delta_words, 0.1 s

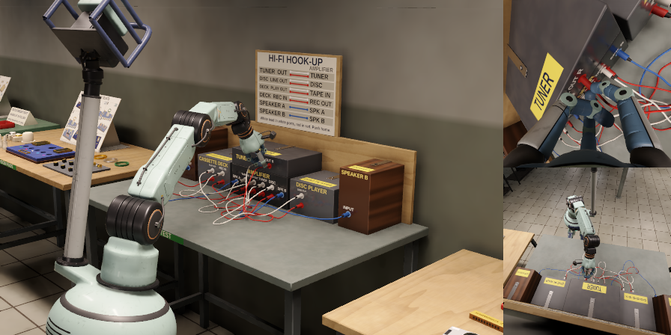R 48 575 2380, 44 80 40, -59 60 -54, 20, tips 0 28 100, 7 11 146, -8 10 146. Base. Camera 745, 0 24 97, 100 0 0

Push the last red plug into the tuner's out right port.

R right 2 down 3 away 1 tipaway 1 close 17t500500500i488489492m513489491 B500500500
